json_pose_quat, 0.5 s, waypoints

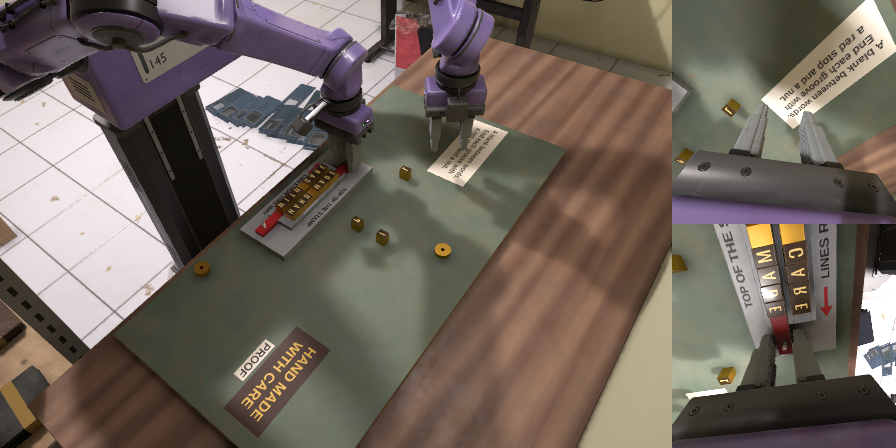R 398 94 47, 0 0 -100, -100 -4 0, 24. L 540 212 78, 0 0 -100, 79 61 0, 40. Camera 871 -423 687, -46 46 -76, 76 64 -8
{"right": {"position": [0.398, 0.094, 0.047], "rotation": [0.001, -0.720, 0.694, 0.000], "gripper": 0.024}, "left": {"position": [0.540, 0.212, 0.078], "rotation": [0.002, -0.439, -0.898, 0.001], "gripper": 0.040}}

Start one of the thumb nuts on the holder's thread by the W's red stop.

{"right": {"position": [0.387, 0.019, 0.069], "rotation": [0.001, -0.669, 0.743, -0.001]}, "left": {"position": [0.540, 0.212, 0.079]}}
